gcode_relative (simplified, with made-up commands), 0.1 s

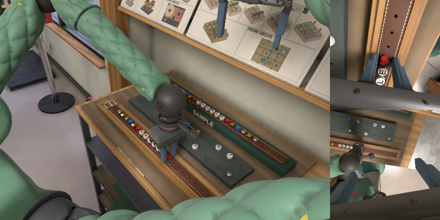R 510 -389 459, 0 0 -100, 0 -100 0, 110. L 475 -224 47, 0 0 -100, -91 42 0, 27. Camera -80 -501 683, 71 37 -59, 47 -88 1

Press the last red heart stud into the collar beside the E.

T2 G91 G1 X-0.5 Y0.5 Z0.8 A0.0 B0.0 C0.0 S32.6
